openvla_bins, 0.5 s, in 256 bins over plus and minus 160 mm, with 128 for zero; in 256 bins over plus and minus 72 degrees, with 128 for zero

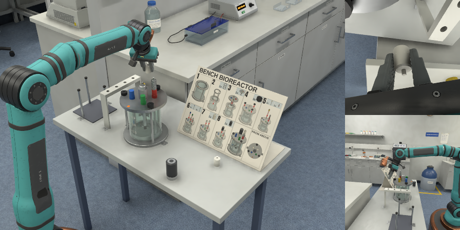R -105 -202 1818, 13 53 84, -97 -12 23, 24. Camera 1072, -3 -84 -55

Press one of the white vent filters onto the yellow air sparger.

116 152 74 129 146 140 1
